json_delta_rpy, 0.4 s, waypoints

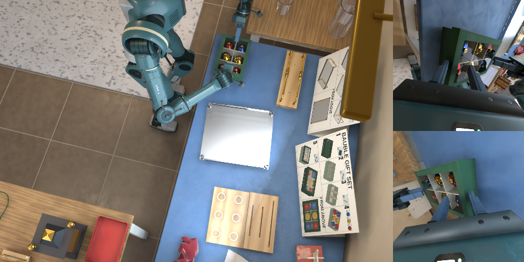R 385 -77 81, 5 62 -78, -5 -78 -62, 46. L 398 119 80, -4 -63 -77, -5 -77 64, 46. Base. Camera 406 -976 1802, -6 31 -95, 98 19 0

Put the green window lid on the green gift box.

{"right": {"position": {"x": -0.3, "y": 1.1, "z": -2.1}, "rotation": {"roll": 1.1, "pitch": 0.1, "yaw": 0.2}, "grip": 0.40}, "left": {"position": {"x": -0.1, "y": -1.8, "z": -1.1}, "rotation": {"roll": -1.1, "pitch": 0.1, "yaw": -0.2}, "grip": 0.41}, "base": {"forward": 0.0, "left": 0.1, "turn_left": 0.0}}
